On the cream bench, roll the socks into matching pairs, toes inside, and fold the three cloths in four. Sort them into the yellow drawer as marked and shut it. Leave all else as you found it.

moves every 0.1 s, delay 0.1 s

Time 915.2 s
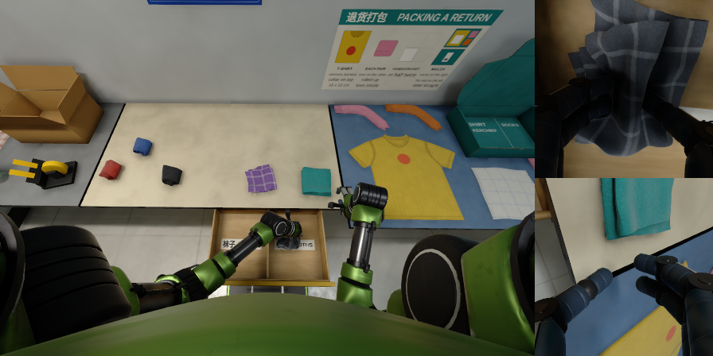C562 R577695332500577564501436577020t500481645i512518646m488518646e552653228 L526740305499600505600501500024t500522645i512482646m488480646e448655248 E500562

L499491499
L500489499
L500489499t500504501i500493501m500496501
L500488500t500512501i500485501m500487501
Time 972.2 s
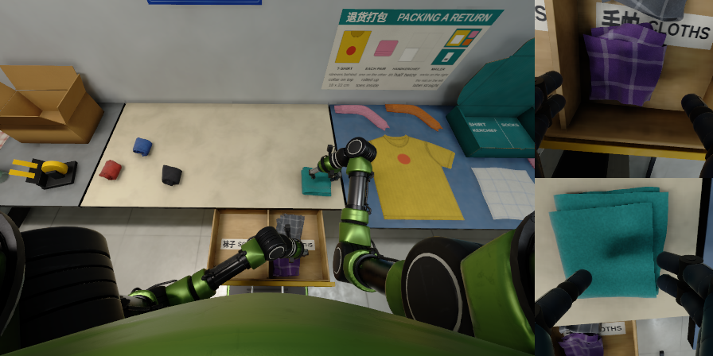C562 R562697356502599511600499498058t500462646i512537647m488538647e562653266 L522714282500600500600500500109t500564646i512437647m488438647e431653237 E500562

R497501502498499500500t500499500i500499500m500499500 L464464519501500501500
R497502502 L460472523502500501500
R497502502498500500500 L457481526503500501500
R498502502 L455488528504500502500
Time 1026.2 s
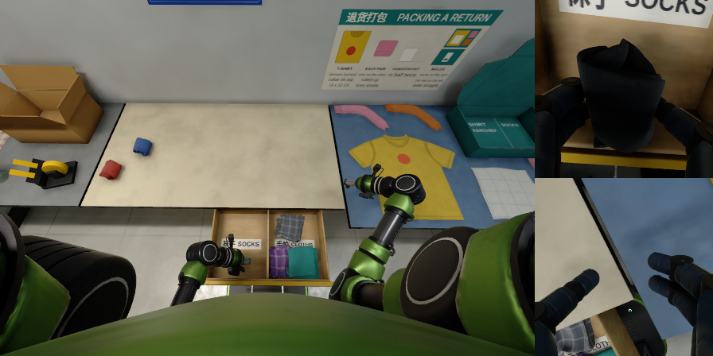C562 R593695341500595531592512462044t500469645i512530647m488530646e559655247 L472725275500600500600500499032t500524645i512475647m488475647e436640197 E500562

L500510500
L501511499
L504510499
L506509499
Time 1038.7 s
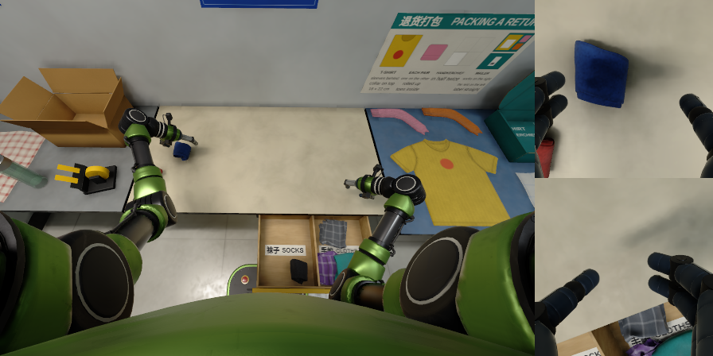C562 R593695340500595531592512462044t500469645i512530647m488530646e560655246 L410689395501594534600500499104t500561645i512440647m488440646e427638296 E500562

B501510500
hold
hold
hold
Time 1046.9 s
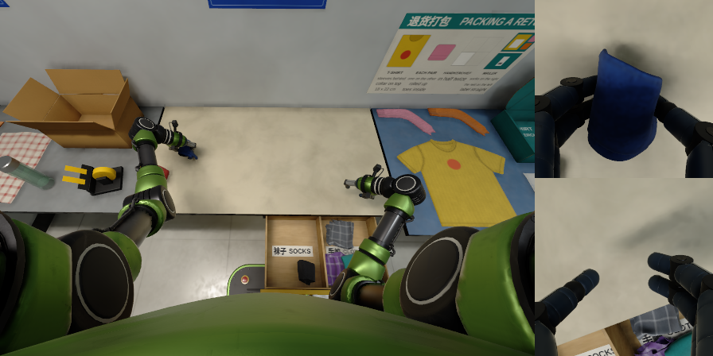C562 R593695340500595531592512462044t500469645i512530647m488530646e559655247 L409701397500594534600500499033t500525646i512475646m488475647e425636299 E500562

L505484492
L504486492
L504488493
L503491495
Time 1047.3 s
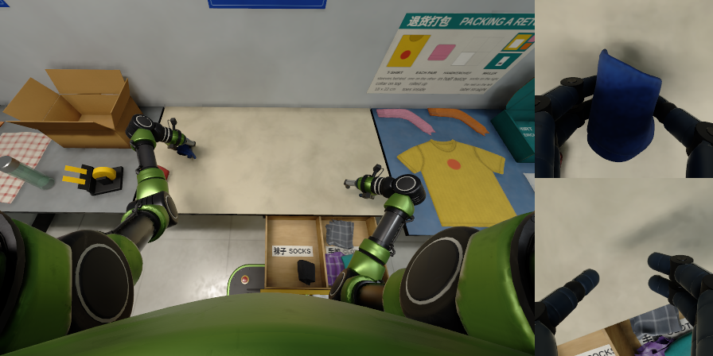C562 R593695340500595531592512462044t500469645i512530647m488530646e559655247 L411696395500594534600500499032t500524645i512475646m488475647e427639296 E500562

L502494497
hold
hold
hold
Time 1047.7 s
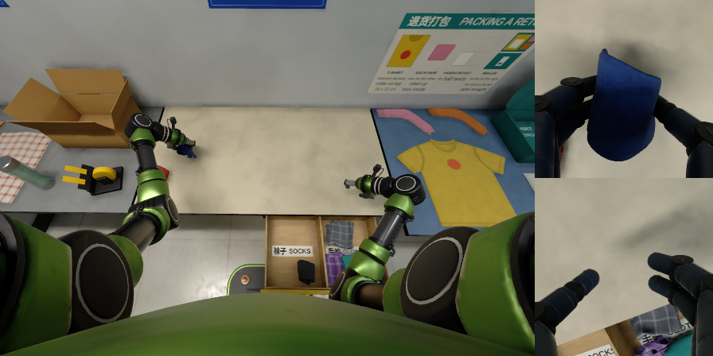C562 R593695340500595531592512462044t500469645i512530647m488530646e559655247 L411693393500594534600500499032t500524645i512475646m488475647e427640295 E500562

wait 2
L506497495
L512495490
L521493483
L527491478
L532490475
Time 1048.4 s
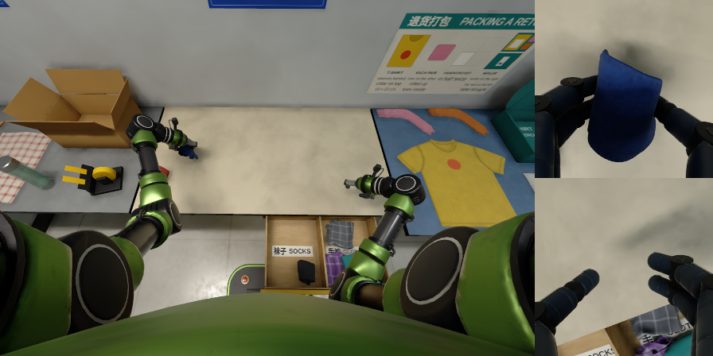C562 R593695340500595531592512462044t500469645i512530647m488530646e559655246 L415692391500594534600500499032t500524645i512475646m488475647e430642291 E500562

L533490474
L533492474
L533494474
L532496473
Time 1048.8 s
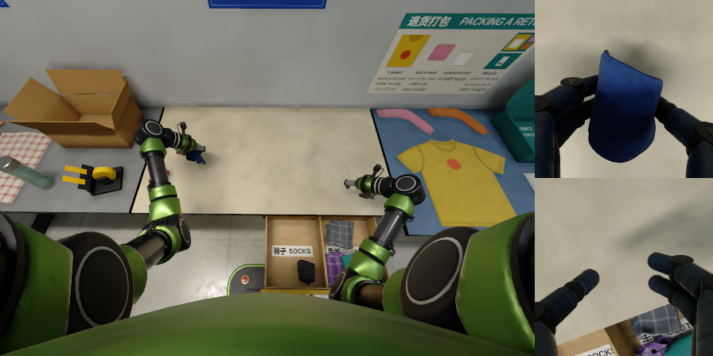C562 R593695340500595531592512462044t500469645i512530647m488530646e559655247 L426689382500594535600500499032t500524645i512475646m488475647e436648282 E500562

L532498473
L532499472
L533500473
L533500473
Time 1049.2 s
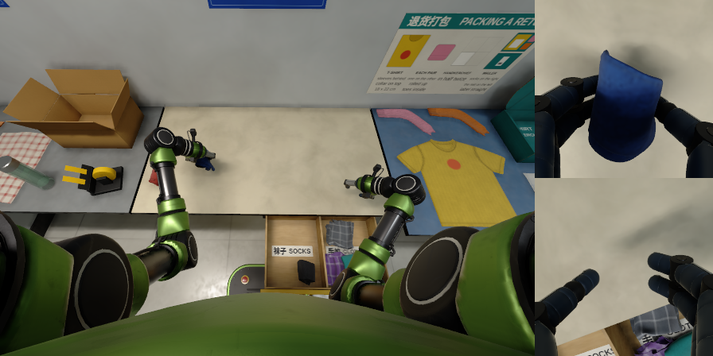C562 R593695340500595531592512462044t500469645i512530647m488530646e559655247 L437688373500594534600500499032t500524645i512475646m488475647e441652272 E500562

L532500473
L532500472
L532500472
L532500472
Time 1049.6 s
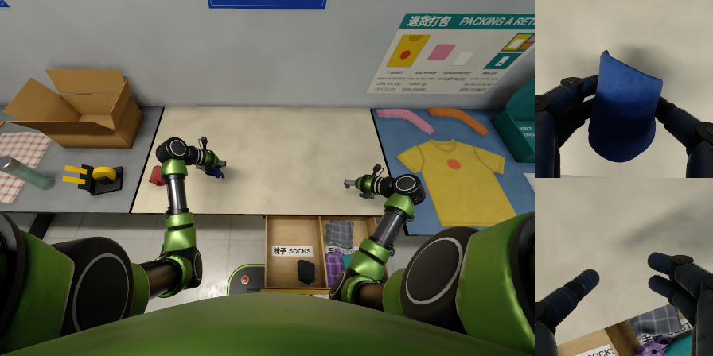C562 R593695340500595531592512462044t500469645i512530647m488530646e559655247 L449688364500594534600500499032t500524645i512475646m488475647e445654261 E500562

L532500472
L532500473
L532500473
L532500473
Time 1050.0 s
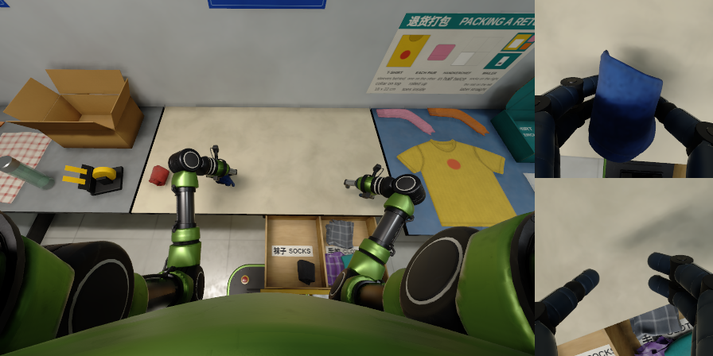C562 R593695340500595531592512462044t500469645i512530647m488530646e559655247 L460688354500594534600500499032t500524645i512475646m488475647e447655251 E500562

L532500472
L532500472
L532500473
L532500473
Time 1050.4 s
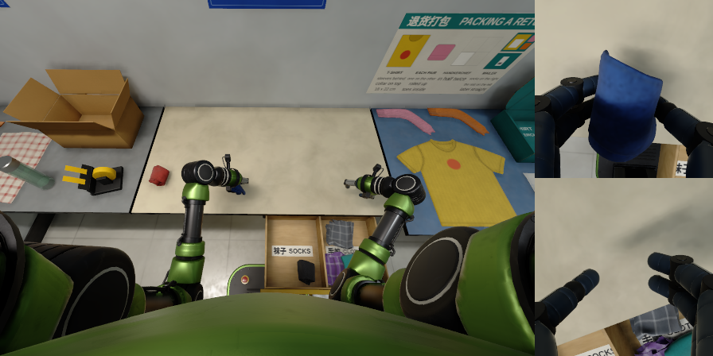C562 R593695340500595531592512462044t500469645i512530647m488530646e558655247 L472689345500594534600500499032t500524645i512475646m488475647e447655242 E500562

L532500473
L532500472
L532500473
L532500473
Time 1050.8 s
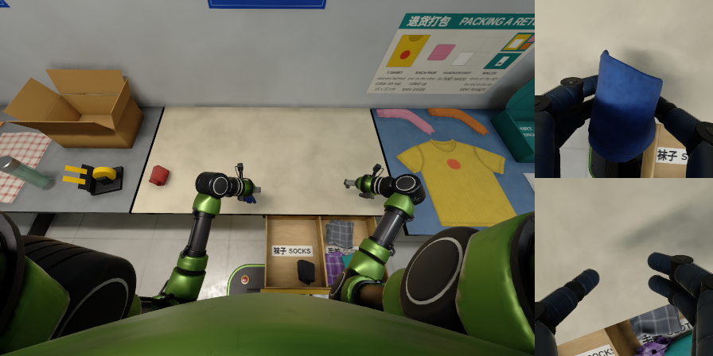C562 R592695340500595531592512462044t500469645i512530647m488530646e558655247 L483689335500594534600501499032t500524645i512475646m488475647e444655235 E500562

L532500473
L532500472
L531500472
L531500472
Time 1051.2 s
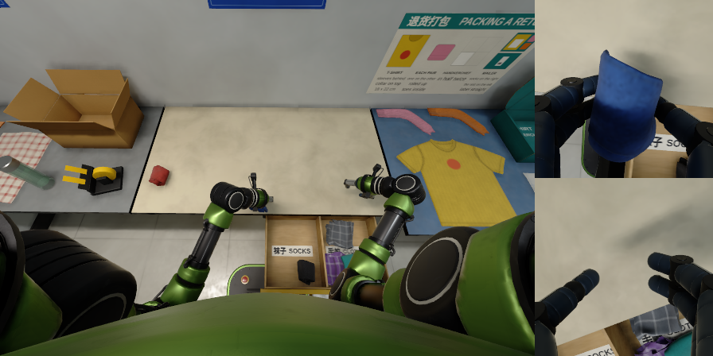C562 R592695340500595531592512462044t500469645i512530647m488530646e558655247 L495689326500594534600501499032t500524645i512475646m488475647e440654231 E500562

L532499473
L532500472
L532500472
L532501472
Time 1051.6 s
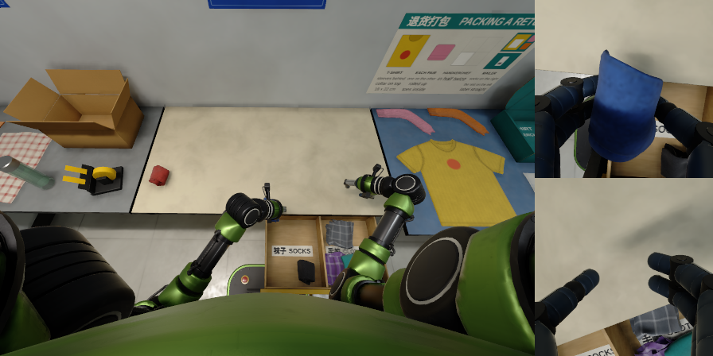C562 R593695341500595531592512462044t500469645i512530647m488530646e559655247 L506689317500594535600501499032t500524645i512475646m488475647e435653232 E500562

L531504473
L527512475
L522521477
L516530481
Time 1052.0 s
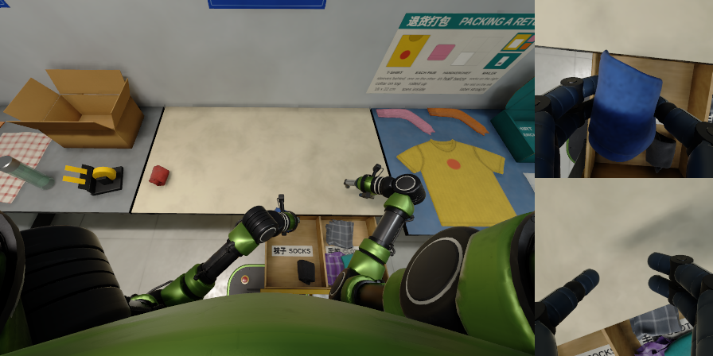C562 R592695340500595531592512462044t500469645i512530647m488530646e558655247 L517691307500594535600501499032t500524645i512475646m488475647e433654236 E500562

L511535485
L507539489
L505540492
L503541495
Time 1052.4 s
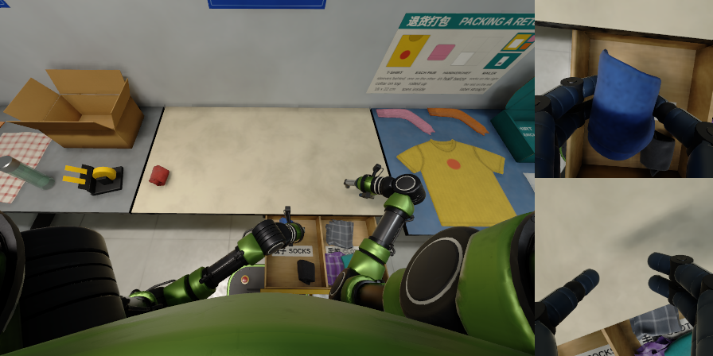C562 R592695341500595531592512462044t500469645i512530647m488530646e558655247 L522703302500594534600500499032t500524645i512475646m488475647e431653237 E500562

L502540498
L501534499
L501525500
L500514499
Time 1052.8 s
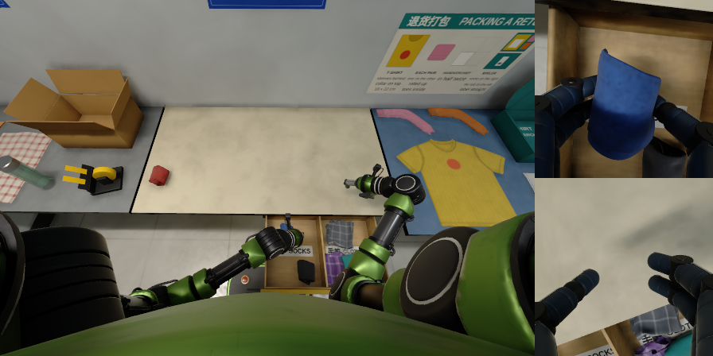C562 R592695340500595531592512462044t500469645i512530647m488530646e558655247 L523717301500594534600500499032t500524645i512475646m488475647e432654238 E500562

L500506499
hold
hold
hold
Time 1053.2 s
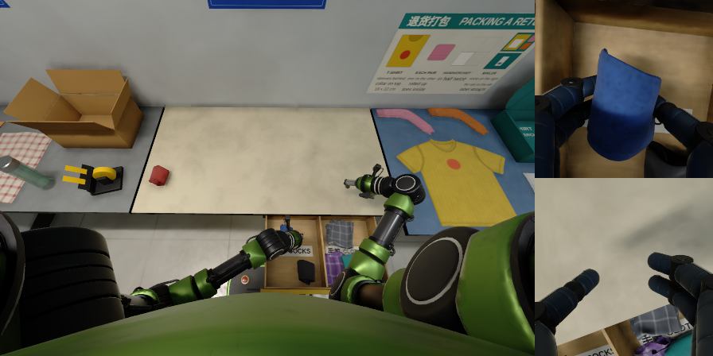C562 R592695340500595531592512462044t500469645i512530647m488530646e558655247 L523721301500594534600500499032t500524645i512475646m488475647e432654238 E500562

hold
L499504500
L500508499
L501511499
L503511499
L507510500
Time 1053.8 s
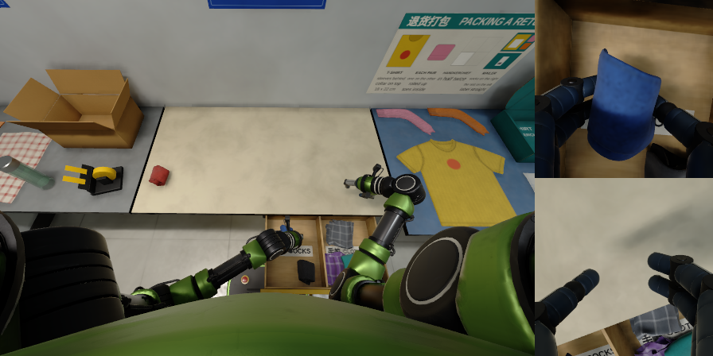C562 R592695340500595531592512462044t500469645i512530647m488530646e558655247 L523723301500594534600500499032t500524645i512475646m488475647e433654238 E500562

L511509500
L514509500
L515510501
L515510501
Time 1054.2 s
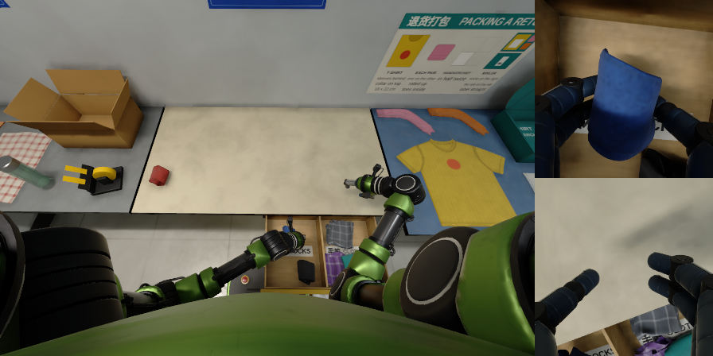C562 R592695340500595531592512462044t500469645i512530647m488530646e558655247 L527727301500594534600500499032t500524645i512475646m488475647e436654241 E500562

L516510501
L515510500
L514510500
L513511500
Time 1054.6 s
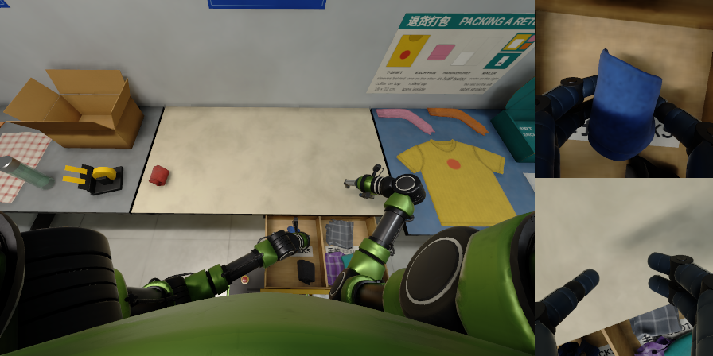C562 R592695340500595531592512462044t500469645i512530647m488530646e558655247 L532730302500594534600500499032t500524645i512475646m488475647e441655244 E500562

L513511501
L513511501
L512510501
L510510500
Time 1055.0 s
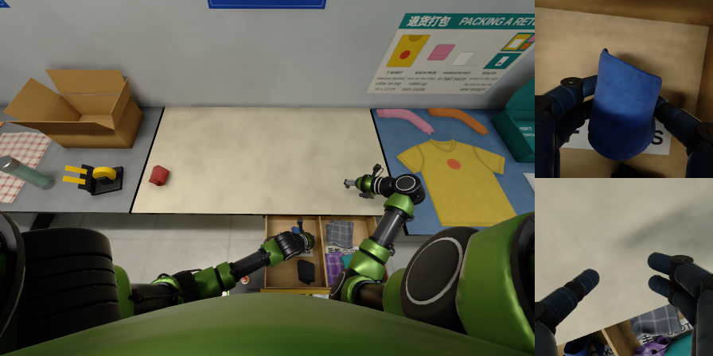C562 R592695340500595531592512462044t500469645i512530647m488530646e558655247 L537735302500594534600500499032t500524645i512475646m488475647e446655246 E500562

L509509500
L507508500
L506506501
L503505500
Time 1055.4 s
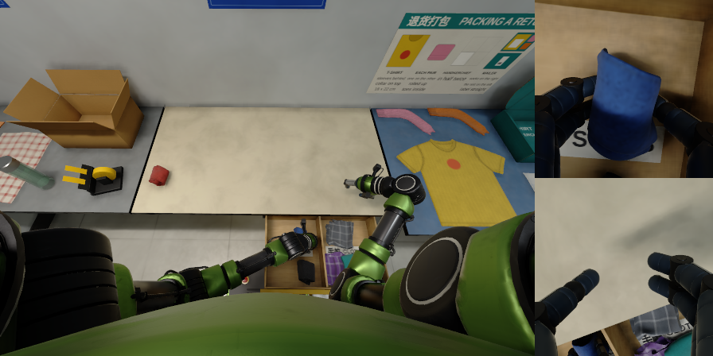C562 R592695340500595531592512462044t500469645i512530647m488530646e558655247 L541738303500594534600500499032t500524645i512475646m488475647e450655248 E500562

L500504499
L499503499
hold
hold
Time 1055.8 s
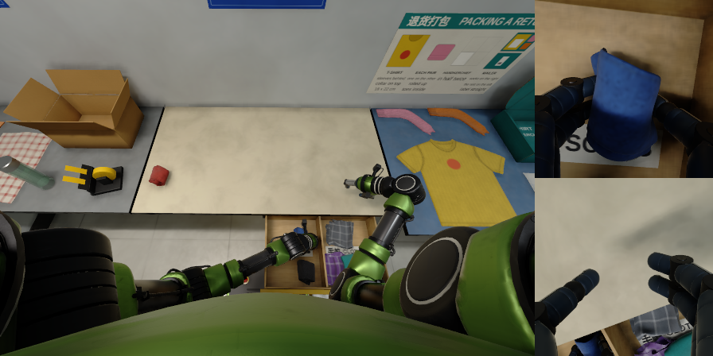C562 R592695340500595531592512462044t500469645i512530647m488530646e558655247 L541740303500594534600500499032t500524645i512475646m488475647e451655249 E500562

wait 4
L499500499
hold
hold
hold
L499499499t500502501i500498501m500498501
Lt500514502i500486501m500487501
L499498499t500527501i500474500m500475500
Lt500528499i500473499m500473499
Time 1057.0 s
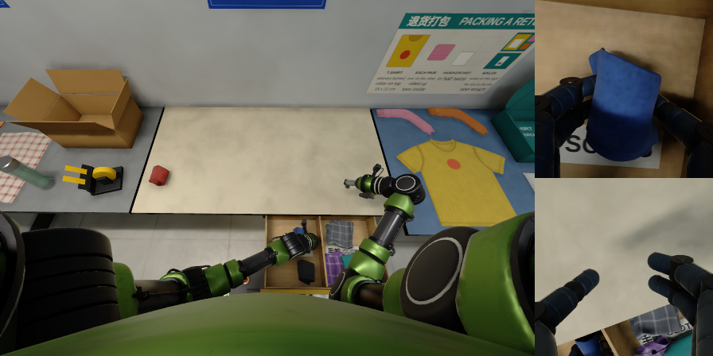C562 R592695340500595531592512462044t500469645i512530647m488530646e558655247 L541740303500594534600500499038t500528646i512472647m488472647e451655249 E500562

L499497500t500520499
Li500490499
L498497499i500496500
hold
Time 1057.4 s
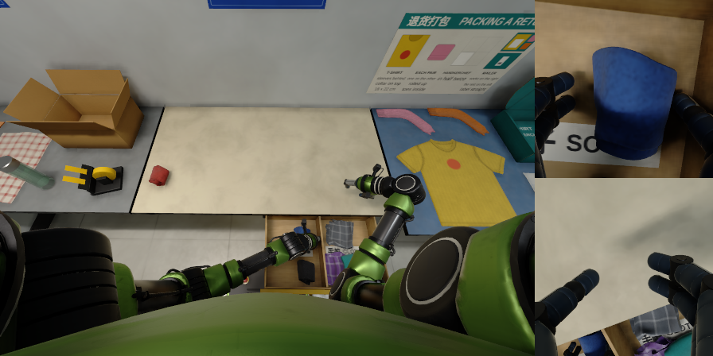C562 R592695340500595531592512462044t500469645i512530647m488530646e558655247 L541739303500594534600500499091t500555646i512447646m488447647e451655249 E500562

hold
L498499499
hold
L497500499
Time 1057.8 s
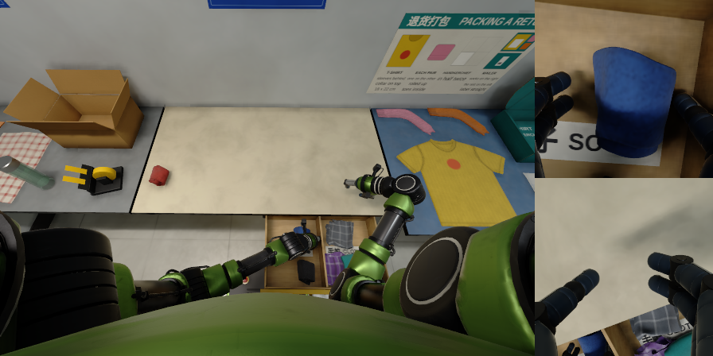C562 R592695340500595531592512462044t500469645i512530647m488530646e558655247 L541739303500594534600500499093t500556646i512445647m488445646e451655249 E500562

hold
L497500499
L497499500
hold
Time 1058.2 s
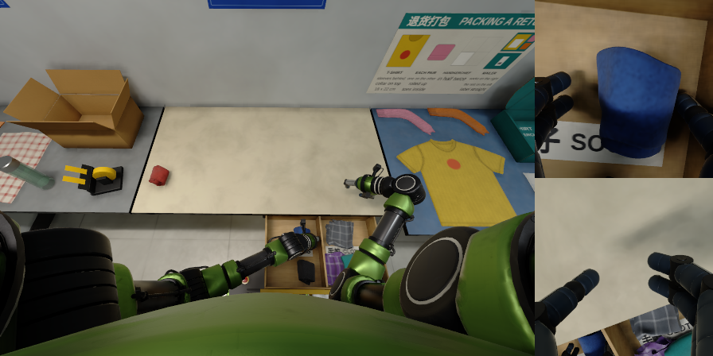C562 R592695340500595531592512462044t500469645i512530647m488530646e558655247 L540739303500594534600500499093t500556646i512445647m488445646e450655248 E500562

L497499500
L497499499
hold
hold
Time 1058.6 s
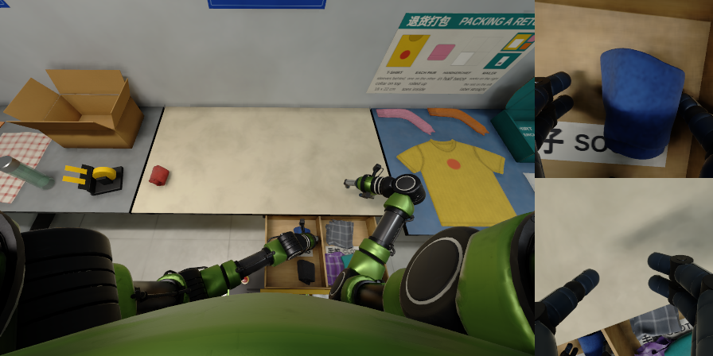C562 R592695340500595531592512462044t500469645i512530647m488530646e558655247 L539739303500594534600500499093t500556646i512445647m488445646e449655248 E500562

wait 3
L500497499
L499493499
L499489499
L499486499
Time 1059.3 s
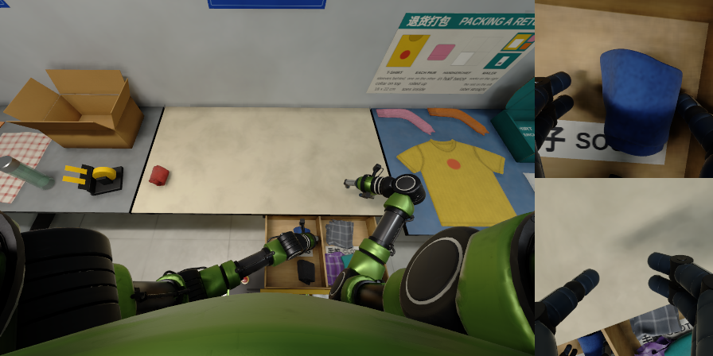C562 R592695340500595531592512462044t500469645i512530647m488530646e558655247 L539738303500594534600500499093t500556646i512445647m488445646e449655248 E500562

L500483499
L499480499
L499477499
L499475500
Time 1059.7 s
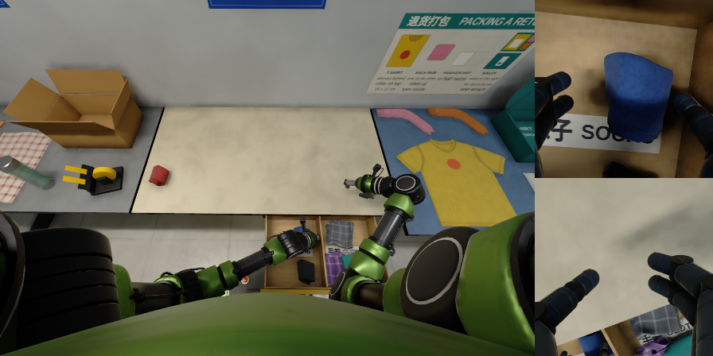C562 R592695340500595531592512462044t500469645i512530647m488530646e558655247 L539732303500594534600500499093t500556646i512445647m488445646e447655247 E500562

L499475499
L498475498
L496476498
L495477498
